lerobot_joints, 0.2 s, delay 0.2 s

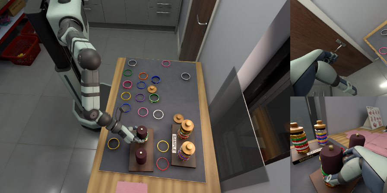R joints 126 59 -60 79 -55 27 35, 351 -709 85, 74 16 -66, 23 -97 2, 38, tips 14 4 105, 13 73 105, 5 37 53, -8 37 46. L joints 153 2 64 78 72 -31 -16, 499 9 432, 0 0 -100, -100 0 0, 81, tips 13 10 103, 18 -89 104, 3 -89 105, -11 -90 102. Torso joints 761. Base. Camera 312 -1023 893, 11 55 -83, 98 -18 1
{"right_j1.pos": 125.8, "right_j2.pos": 59.4, "right_j3.pos": -59.6, "right_j4.pos": 79.0, "right_j5.pos": -55.4, "right_j6.pos": 27.1, "right_j7.pos": 34.7, "right_grip.pos": 47, "right_thumb_x.pos": 14.4, "right_thumb_y.pos": 4.4, "right_thumb_z.pos": 104.9, "right_index_x.pos": 12.5, "right_index_y.pos": 73.1, "right_index_z.pos": 105.0, "right_middle_x.pos": 5.3, "right_middle_y.pos": 37.3, "right_middle_z.pos": 52.7, "right_ring_x.pos": -8.4, "right_ring_y.pos": 36.5, "right_ring_z.pos": 46.5, "left_j1.pos": 153.5, "left_j2.pos": 2.5, "left_j3.pos": 64.1, "left_j4.pos": 77.6, "left_j5.pos": 71.6, "left_j6.pos": -31.0, "left_j7.pos": -15.9, "left_grip.pos": 100, "left_thumb_x.pos": 12.6, "left_thumb_y.pos": 10.3, "left_thumb_z.pos": 103.3, "left_index_x.pos": 17.7, "left_index_y.pos": -89.0, "left_index_z.pos": 104.3, "left_middle_x.pos": 3.4, "left_middle_y.pos": -89.5, "left_middle_z.pos": 105.3, "left_ring_x.pos": -10.6, "left_ring_y.pos": -90.1, "left_ring_z.pos": 102.1, "t1.pos": 761.5, "forward.pos": 0.0, "left.pos": 0.0, "turn_left.pos": 0.0}

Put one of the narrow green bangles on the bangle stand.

{"right_j1.pos": 128.2, "right_j2.pos": 57.1, "right_j3.pos": -64.0, "right_j4.pos": 80.8, "right_j5.pos": -57.3, "right_j6.pos": 27.1, "right_j7.pos": 35.7, "right_grip.pos": 58, "right_thumb_x.pos": 13.2, "right_thumb_y.pos": -3.1, "right_thumb_z.pos": 105.0, "right_index_x.pos": 12.5, "right_index_y.pos": 80.6, "right_index_z.pos": 105.0, "right_middle_x.pos": 5.4, "right_middle_y.pos": 36.8, "right_middle_z.pos": 54.7, "right_ring_x.pos": -8.3, "right_ring_y.pos": 36.0, "right_ring_z.pos": 48.4, "left_j1.pos": 153.5, "left_j2.pos": 2.6, "left_j3.pos": 64.1, "left_j4.pos": 77.7, "left_j5.pos": 71.6, "left_j6.pos": -31.0, "left_j7.pos": -15.9, "left_grip.pos": 100, "left_thumb_x.pos": 12.6, "left_thumb_y.pos": 10.3, "left_thumb_z.pos": 103.3, "left_index_x.pos": 17.7, "left_index_y.pos": -89.0, "left_index_z.pos": 104.3, "left_middle_x.pos": 3.4, "left_middle_y.pos": -89.5, "left_middle_z.pos": 105.3, "left_ring_x.pos": -10.6, "left_ring_y.pos": -90.1, "left_ring_z.pos": 102.1, "t1.pos": 761.5, "forward.pos": 0.1, "left.pos": 0.0, "turn_left.pos": 0.0}
